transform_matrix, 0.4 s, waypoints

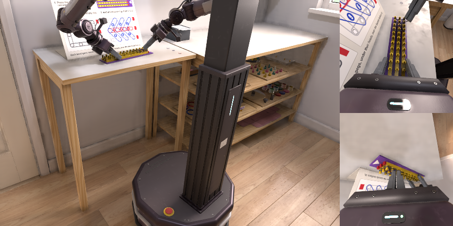R 399 -74 845, 45 50 -74, -74 67 -1, 2. L 434 87 820, 0 -73 -68, -100 0 0, 50. Base. Camera -566 760 1216, 58 -63 -51, -71 -70 7
right matrix: -0.493 -0.742 0.454 0.399 -0.552 0.670 0.496 -0.074 -0.672 -0.006 -0.740 0.845; gripper: 0.002
left matrix: -0.005 -1.000 0.001 0.434 -0.678 0.003 -0.735 0.087 0.735 -0.004 -0.678 0.820; gripper: 0.050
base: 0.000 0.000 0.000

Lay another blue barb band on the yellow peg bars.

right matrix: -0.496 -0.746 0.445 0.403 -0.555 0.666 0.499 -0.080 -0.668 0.000 -0.744 0.838; gripper: 0.005
left matrix: -0.002 -1.000 0.001 0.430 -0.697 0.001 -0.717 0.088 0.717 -0.002 -0.697 0.808
